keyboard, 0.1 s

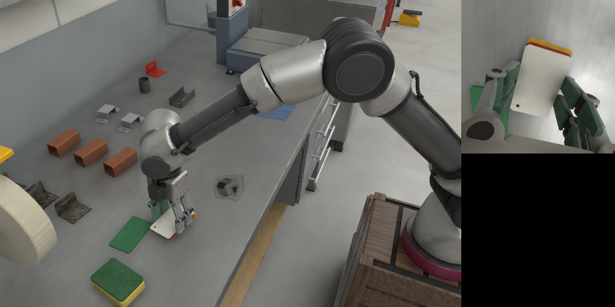R -136 704 646, -1 100 0, 84 1 -54, 59. Camera 730, 0 62 78, 100 -1 0

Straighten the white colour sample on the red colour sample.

> r1 w1 x6
